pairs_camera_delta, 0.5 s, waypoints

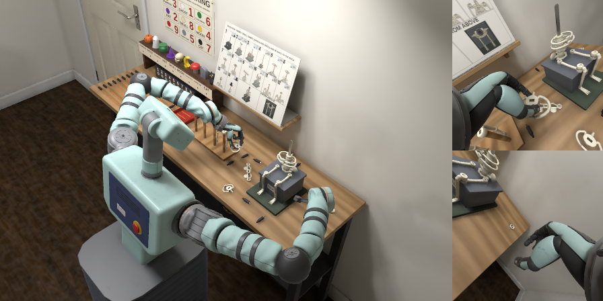R 340 225 1551, -2 73 68, 62 -53 58, 17, tips 13 18 104, 13 61 105, 5 36 62. L 47 -22 1850, 17 91 39, -87 32 -38, 11, tips 13 -22 104, 13 -54 105, 5 -37 55. Base. Camera 1409, 1 -73 -68

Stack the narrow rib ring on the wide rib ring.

R: position x=+0 y=+0 z=+0 grip=+1 thumb thumb_x=+0 thumb_y=+0 thumb_z=+0 index index_x=+0 index_y=-1 index_z=+0 middle middle_x=+0 middle_y=+0 middle_z=+0 | L: position x=+124 y=-30 z=-100 rotation rx=+0.1 ry=-24.5 rz=-22.1 grip=-11 thumb thumb_x=+1 thumb_y=-7 thumb_z=-2 index index_x=+1 index_y=+7 index_z=-2 middle middle_x=+0 middle_y=+0 middle_z=+0 | base forward=+0 left=+0 turn_left=+0.0
